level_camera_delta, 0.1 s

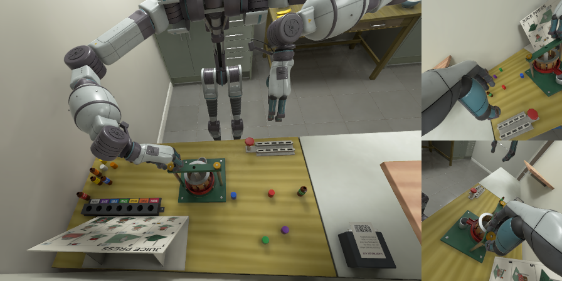R -249 664 339, 0 100 1, 100 0 2, 22, tips 21 35 153, 33 78 154, 9 78 155. L 162 549 493, 0 100 -1, 3 1 100, 59, tips 21 -18 153, 34 -98 155, 9 -98 155. Base. Camera 899, -10 82 56, 99 13 0

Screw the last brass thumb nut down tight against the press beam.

R499500500500500500485t501512497i500494499m500492497 L500500500500500500501t500500500i500500500m500501500 B500500500
